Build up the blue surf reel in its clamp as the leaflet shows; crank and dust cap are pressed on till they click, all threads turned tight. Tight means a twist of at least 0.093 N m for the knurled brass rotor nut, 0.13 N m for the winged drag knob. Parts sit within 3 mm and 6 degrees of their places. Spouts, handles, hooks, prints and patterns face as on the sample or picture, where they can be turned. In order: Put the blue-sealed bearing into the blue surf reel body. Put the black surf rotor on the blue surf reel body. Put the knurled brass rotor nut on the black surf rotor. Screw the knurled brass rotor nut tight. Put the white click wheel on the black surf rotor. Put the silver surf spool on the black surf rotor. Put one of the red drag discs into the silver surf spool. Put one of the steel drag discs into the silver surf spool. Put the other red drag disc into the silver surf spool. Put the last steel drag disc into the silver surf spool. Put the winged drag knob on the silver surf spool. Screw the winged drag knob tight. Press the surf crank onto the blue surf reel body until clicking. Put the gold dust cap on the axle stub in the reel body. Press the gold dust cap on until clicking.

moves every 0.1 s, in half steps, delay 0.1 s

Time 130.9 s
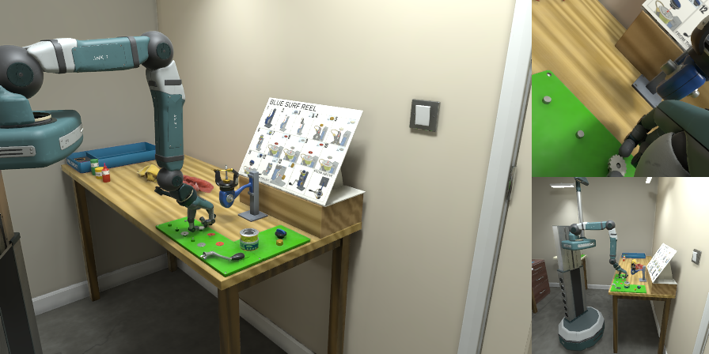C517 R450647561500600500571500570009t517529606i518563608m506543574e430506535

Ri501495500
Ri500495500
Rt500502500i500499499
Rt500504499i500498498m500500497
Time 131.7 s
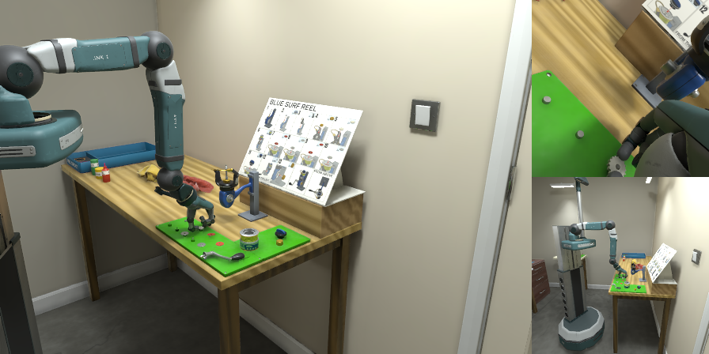C517 R450647561500600500571500570008t517528606i518559608m507543572e430506535

Rm500500497
Rm500500497
hold
hold
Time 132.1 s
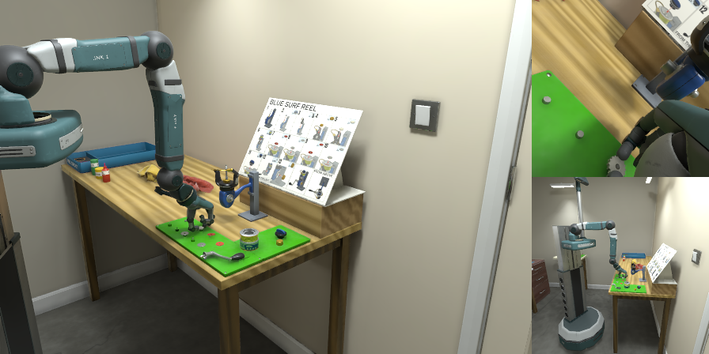C517 R450647561500600500571500570008t517529606i518559608m507544568e430506535

R500496500m500501498
R500490500
R498482499
R498472499
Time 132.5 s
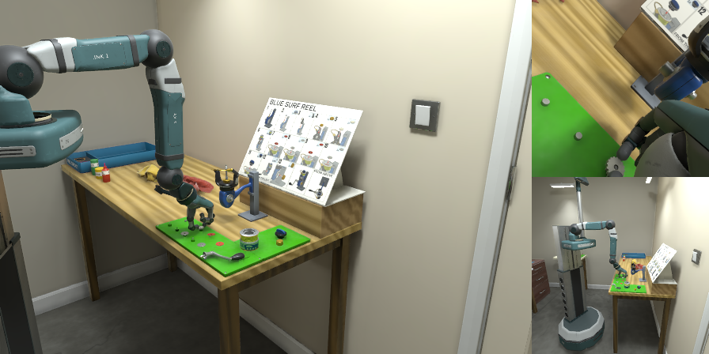C517 R450646561499600500571501570008t517529606i518559608m507544565e430505535

R496454498
R490438497500498500500
R481420497500496500500
R472408497500496500500
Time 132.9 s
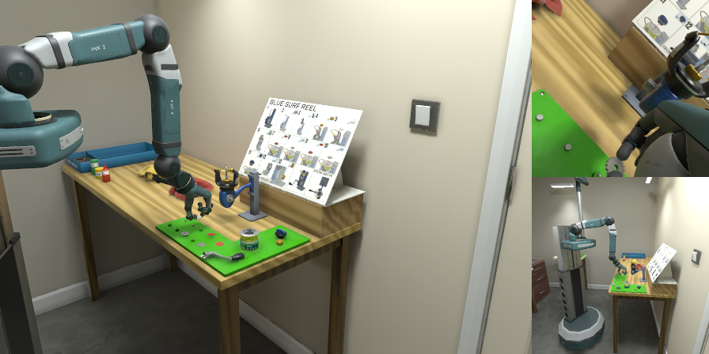C517 R449635560500600500571500571008t517529606i519559608m507545565e428496534

R474402498500496500500
R483398503500496500500
R496398512m500500499
R510402521499498502500
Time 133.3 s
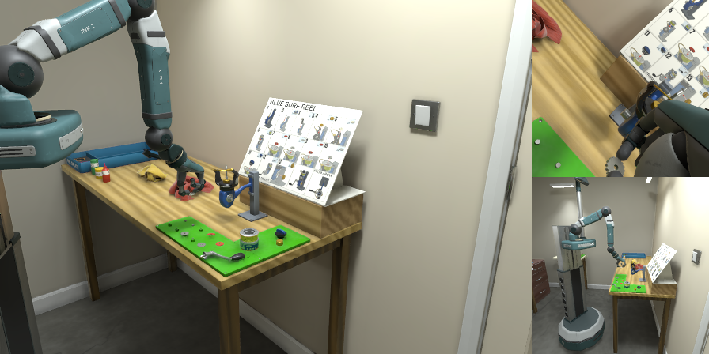C517 R444614560500600500569500573008t517529606i519559608m507545565e421476530

R530414533499500502500
R551430541499502502500
R569450549499504502500
R579466551500504500500
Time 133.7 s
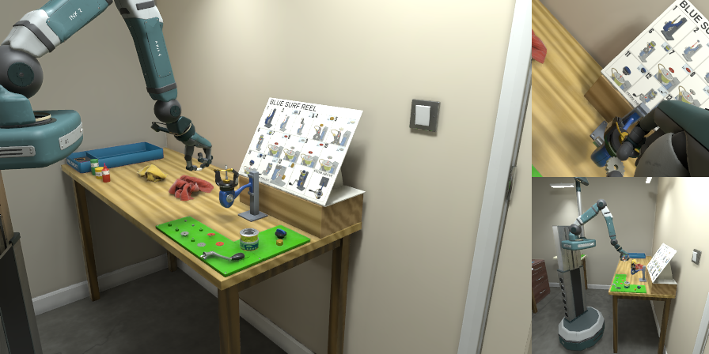C517 R452597568499600500569501572008t517529606i519559608m507544564e414462523

R580482550500504500500
R572492543500504500500
R552498531
R533500519501502498500
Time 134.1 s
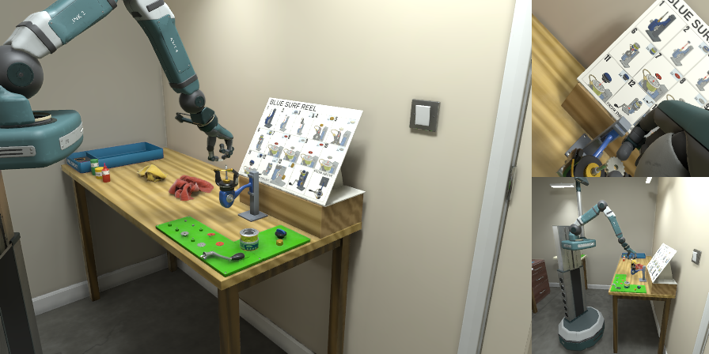C517 R466594577499600499571502570008t517529606i519559608m507544564e417465523

R516500508
hold
hold
hold
R503504499
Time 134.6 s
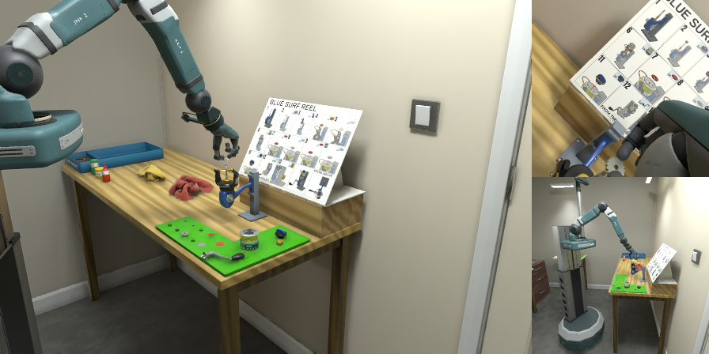C517 R471594580499600499572501570008t517529606i519559608m507544564e419467524

R503508499
R502514501
R502516501
R502516501
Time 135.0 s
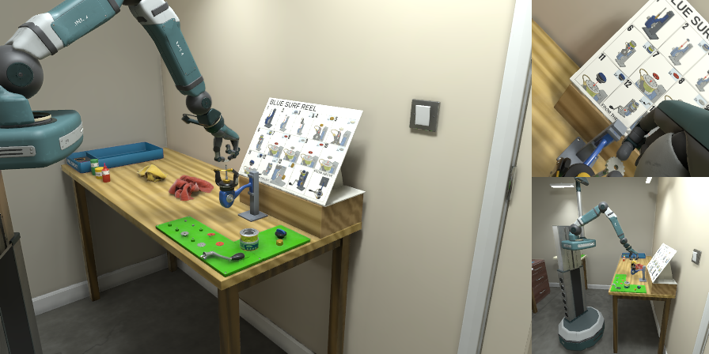C517 R471595580499600499572501570008t517529606i519559608m507544564e419468524

R500514500
R500514500
R500514500
R500514500
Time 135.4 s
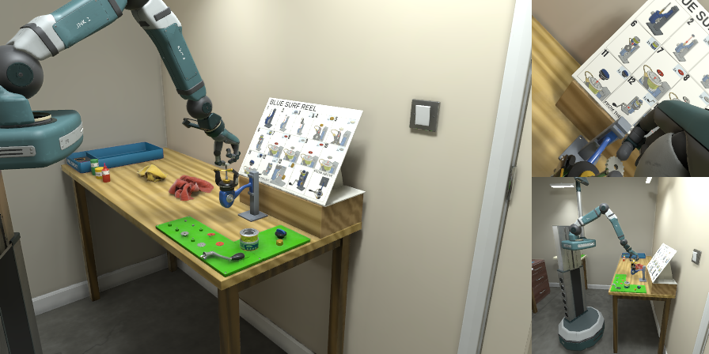C517 R471598580499600499572501570008t517529606i519559608m507544564e421470525

R502512501
hold
hold
R500500500
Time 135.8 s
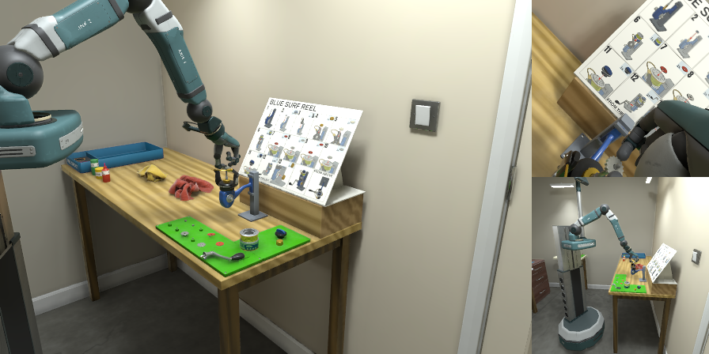C517 R471601580499600499572501570008t517529606i519558607m507544564e421472526

hold
Ri500497499
Rt500501500i500499500
Rt500499500i500501500
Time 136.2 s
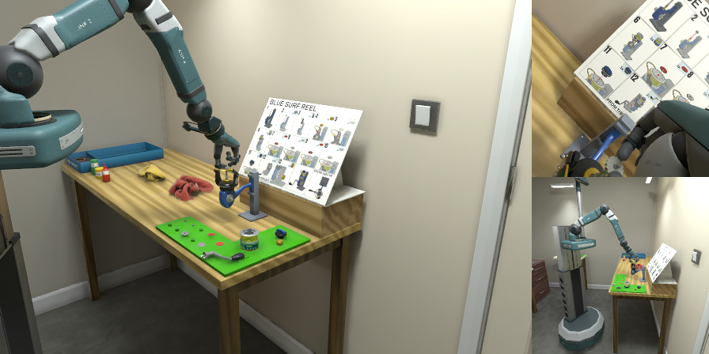C517 R471601580500600499572501570008t517529606i518558608m507544564e421472526

Rt500496501i500503500
Rt500495500i500505500
Rt500498500i499507500m500499503
Rt500501499i499506500m500500506
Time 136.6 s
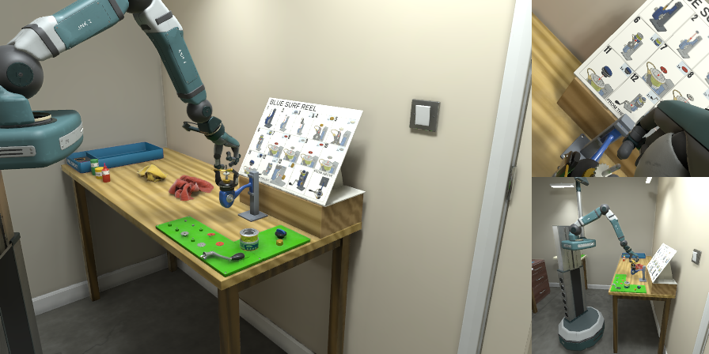C517 R471601580499600499572501570014t517525607i518562608m507544564e421472526

Rm500500506
R500498500m500500506
R500488500t500501500m500499504
R500476500m500500503
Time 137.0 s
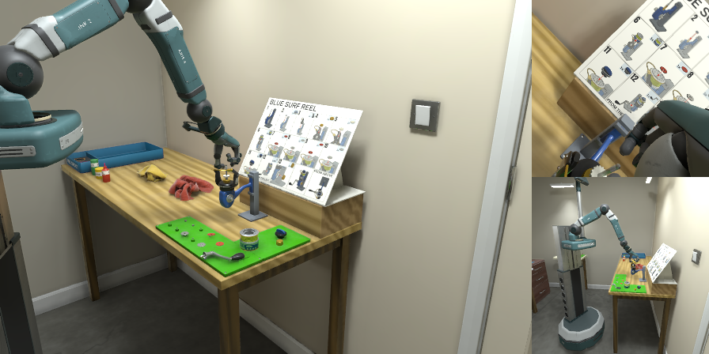C517 R471600580499600499572501570014t517526606i517567608m507544572e421472526

R501470498
R501472498
R500484500
hold
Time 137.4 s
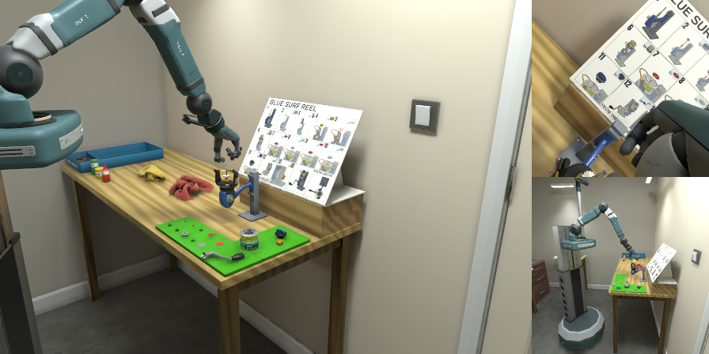C517 R471595580500600499572501570014t517527606i517567608m507544574e420468524

hold
hold
R503492495502502501500
R507486486503504499500
R520496465501508498500
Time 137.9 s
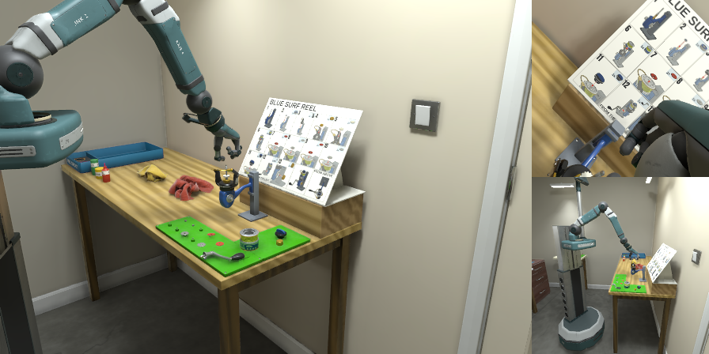C517 R472594579499600500573500569014t517527606i517567608m507544574e419467524

R533512443500512500500
R539530428499516502500
R538540421500516500500
R533550418500516500500
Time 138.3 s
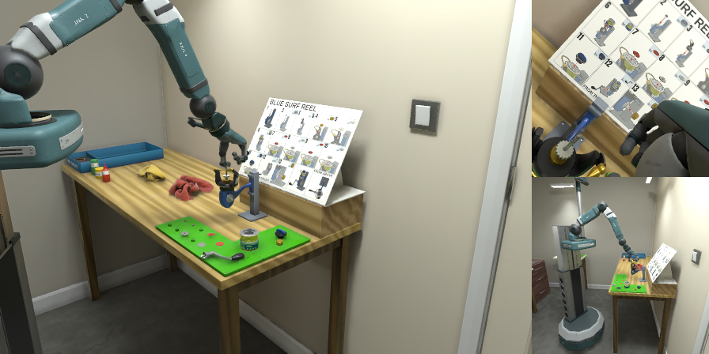C517 R478597567499600500579500562014t517527606i517567608m507544574e423467520

R527556420500516500500
R525562421500516500500
R524564422501516498500
R524562422501516498500
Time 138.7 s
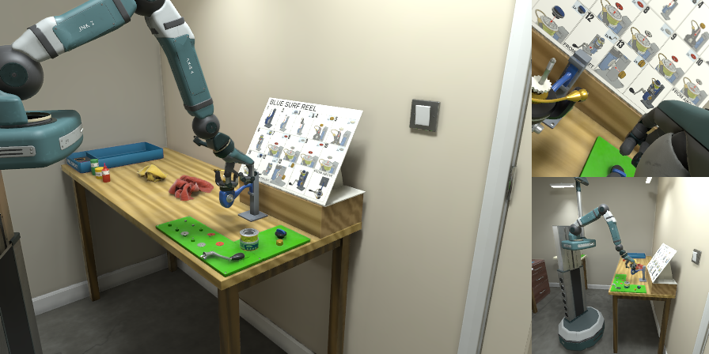C517 R484609551500600500586500552014t517527606i517567608m507544574e432474515

R524562422500516500500
R523556429500514500500
R518548438498512499500
R513536453498508499500
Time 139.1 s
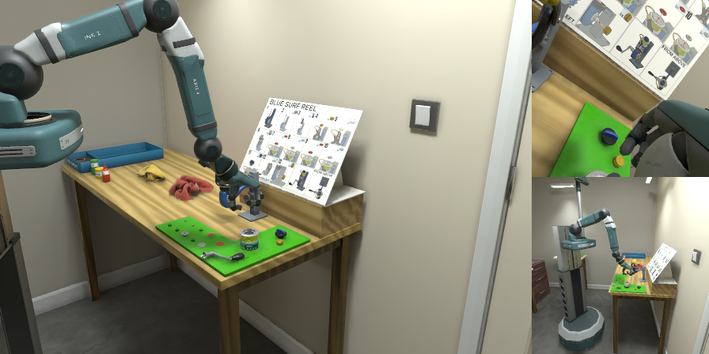C517 R488622536500600501591500542014t517527606i517567608m507544574e440484510

R508522471500506500500
R505510485
hold
hold
